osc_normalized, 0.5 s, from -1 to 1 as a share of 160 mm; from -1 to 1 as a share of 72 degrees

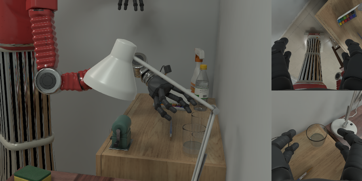R 322 -703 140, 16 -84 -52, -98 -19 0, 95, tips 19 -56 146, 18 55 147, -18 55 147, -18 -55 146. L 544 -53 458, 0 0 -100, 0 -100 0, 126, tips 18 74 147, 18 -74 147, -18 -74 147, -18 74 147. Camera -424 -1501 487, 55 79 -25, 82 -57 2

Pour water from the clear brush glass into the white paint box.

[-0.038, 0.190, 0.063, 0.000, 0.000, 0.000, -0.51, 0.000, 0.000, 0.000, 0.000, 0.000, 0.000, 0.000, 0.000, 0.000, 0.000, 0.000, 0.000, 0.000, 0.000, 0.000, 0.000, 0.000, 0.000, -1.00, 0.000, 0.000, 0.000, 0.000, 0.000, 0.000, 0.000, 0.000, 0.000, 0.000, 0.000, 0.000]
